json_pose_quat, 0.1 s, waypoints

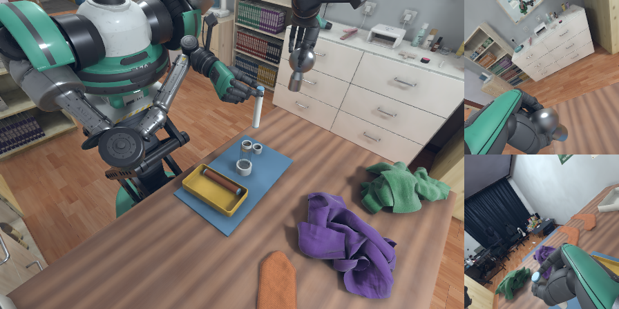R 443 135 260, 74 58 -35, 61 -79 -1, 8, tips 15 30 125, 16 61 126, 6 44 66, -10 41 59, -21 40 53. L 487 286 313, 0 0 -100, 22 -98 0, 26, tips 14 -24 124, 21 -65 126, 4 -65 126, -13 -65 122, -28 -60 109. Base. Camera 730 -357 579, -42 57 -71, 78 62 4
{"right": {"position": [0.443, 0.135, 0.260], "rotation": [0.188, -0.777, -0.264, -0.540], "gripper": 0.008, "thumb": [0.015, 0.030, 0.125], "index": [0.016, 0.061, 0.126], "middle": [0.006, 0.044, 0.066], "ring": [-0.010, 0.041, 0.059], "little": [-0.021, 0.040, 0.053]}, "left": {"position": [0.487, 0.286, 0.313], "rotation": [0.000, 0.994, 0.111, -0.001], "gripper": 0.026, "thumb": [0.014, -0.024, 0.124], "index": [0.021, -0.065, 0.126], "middle": [0.004, -0.065, 0.126], "ring": [-0.013, -0.065, 0.122], "little": [-0.028, -0.060, 0.109]}, "base": [0.000, 0.000, 0.000]}

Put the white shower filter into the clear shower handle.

{"right": {"position": [0.448, 0.105, 0.265], "rotation": [0.176, -0.779, -0.253, -0.547], "gripper": 0.000, "thumb": [0.016, 0.036, 0.123], "index": [0.016, 0.056, 0.124], "ring": [-0.010, 0.041, 0.058]}, "left": {"position": [0.486, 0.285, 0.313], "rotation": [0.004, 0.994, 0.111, -0.001], "gripper": 0.010, "thumb": [0.015, -0.046, 0.118], "index": [0.020, -0.053, 0.122], "middle": [0.004, -0.058, 0.122], "ring": [-0.013, -0.061, 0.120]}, "base": [0.000, 0.000, -0.001]}
